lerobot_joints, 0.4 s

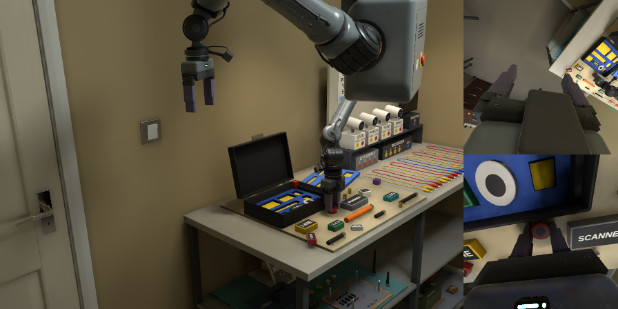R joints 37 55 -103 102 -33 -37 -38, 218 -285 36, 0 0 -100, -37 -93 0, 36. L joints -38 136 45 113 -72 30 149, 448 291 545, 0 0 -100, 0 -100 0, 94. Torso joints 750. Base. Camera -228 1445 803, 43 -85 -29, -90 -44 -4
{"right_j1.pos": 37.2, "right_j2.pos": 55.2, "right_j3.pos": -103.2, "right_j4.pos": 101.9, "right_j5.pos": -33.3, "right_j6.pos": -37.1, "right_j7.pos": -38.3, "right_grip.pos": 38, "left_j1.pos": -38.3, "left_j2.pos": 135.7, "left_j3.pos": 45.1, "left_j4.pos": 113.2, "left_j5.pos": -72.1, "left_j6.pos": 29.9, "left_j7.pos": 149.3, "left_grip.pos": 100, "t1.pos": 749.6, "forward.pos": 0.0, "left.pos": 0.0, "turn_left.pos": 0.0}

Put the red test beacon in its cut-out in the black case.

{"right_j1.pos": 38.7, "right_j2.pos": 58.0, "right_j3.pos": -102.0, "right_j4.pos": 107.0, "right_j5.pos": -37.2, "right_j6.pos": -38.4, "right_j7.pos": -35.8, "right_grip.pos": 28, "left_j1.pos": -38.3, "left_j2.pos": 135.8, "left_j3.pos": 45.1, "left_j4.pos": 113.2, "left_j5.pos": -72.1, "left_j6.pos": 29.9, "left_j7.pos": 149.3, "left_grip.pos": 100, "t1.pos": 749.8, "forward.pos": -0.1, "left.pos": -0.2, "turn_left.pos": 0.0}
